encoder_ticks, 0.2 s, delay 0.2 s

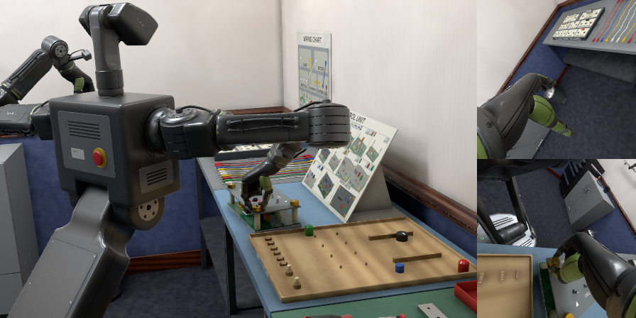R joints 103 70 -118 122 122 -58 -73, 307 -209 80, 0 0 -100, -32 95 0, 8, tips 14 31 123, 16 63 124, 7 45 63, -10 43 56, -22 42 51. L joints 107 104 -64 117 86 -99 29, 299 501 321, 0 0 -100, -94 -35 1, 96, tips 15 12 123, 21 -106 124, 4 -106 125, -13 -107 122, -28 -104 102. Torso joints 358. Base. Camera -821 -1066 579, 75 61 -25, 62 -78 -5
3221,2848,706,3436,3439,1387,1220,8,14,31,123,16,63,124,7,45,63,-10,43,56,-22,42,51,3267,3232,1321,3380,3028,926,2382,96,15,12,123,21,-106,124,4,-106,125,-13,-107,122,-28,-104,102,358,0,0,2048

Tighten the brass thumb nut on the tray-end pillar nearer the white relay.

3223,2864,703,3451,3418,1414,1272,0,23,67,106,22,30,108,7,45,63,-10,43,56,-21,42,51,3267,3232,1321,3380,3028,926,2382,96,15,12,123,21,-106,124,4,-106,125,-13,-107,122,-28,-104,102,358,0,0,2048
